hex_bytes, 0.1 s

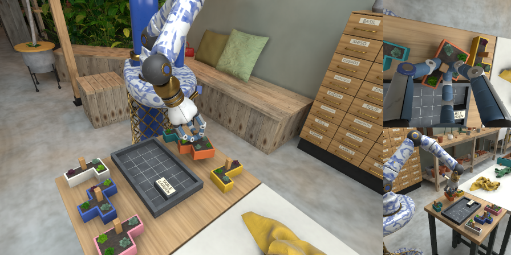R 37 414 558, 45 88 14, 31 -1 -95, 6, tips 0 -20 146, 5 4 145, -5 4 145. Base. Camera 522, 3 57 82, 100 -5 0

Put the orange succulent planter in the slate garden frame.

7C07F67A67347E4942E21800800800800800800800800800800800800
